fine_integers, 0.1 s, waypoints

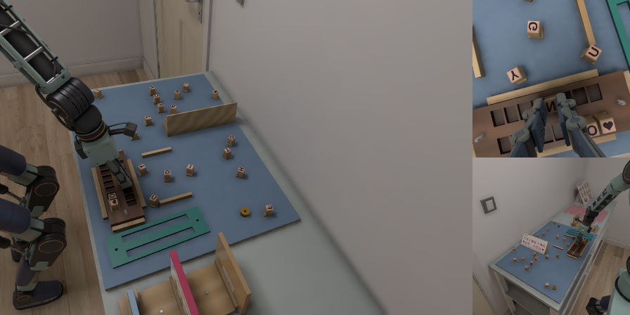R 409 -325 63, 25 -1 -97, -1 -100 0, 17. Base. Camera 359 -949 781, 37 59 -72, 90 -43 11
40948,-32542,6328,31118,-128,3891,1678,0,0,0

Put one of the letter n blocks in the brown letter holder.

40962,-32553,6221,31138,1,4008,2697,11,-32,2
